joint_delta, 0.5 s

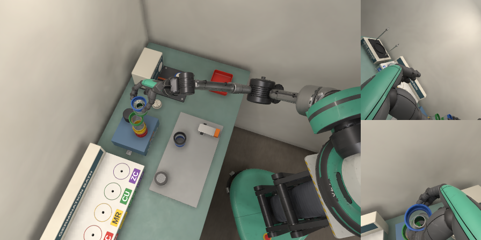R joints 35 40 -3 92 19 -72 81, 635 -439 307, 60 29 -75, 43 -90 -1, 51, tips 15 12 124, 24 78 125, 6 79 125, -10 42 56, -22 42 51. L joints 11 28 6 137 56 -56 87, 462 121 453, 28 -96 -2, -95 -28 13, 96, tips 15 12 123, 21 -106 124, 4 -106 125, -13 -107 122, -28 -104 102. Torso joints 310. Camera 568 38 1199, -7 -39 -92, -98 19 0

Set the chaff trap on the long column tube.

R517488488476488512500485t501523496i499489498m500487497r499501500l500500500 L500500500499501500499500
